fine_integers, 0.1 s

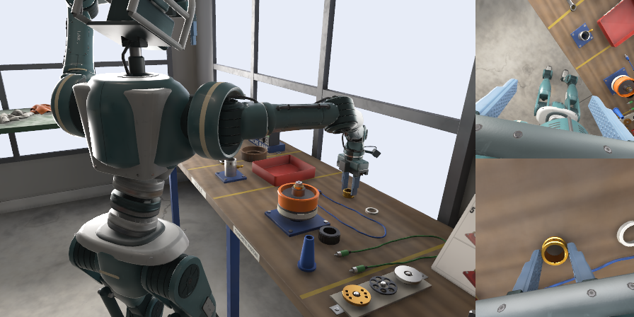R 546 -475 31, 0 0 -100, -67 -74 0, 39. L 398 124 530, 0 0 -100, 0 -100 0, 110. Base. Camera -654 -576 568, 85 39 -35, 41 -91 0
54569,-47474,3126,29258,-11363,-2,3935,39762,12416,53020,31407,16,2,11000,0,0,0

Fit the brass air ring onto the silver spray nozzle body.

54571,-46575,6735,29529,-10645,15,3444,39737,12437,53030,31405,16,7,11000,-20,-5,2
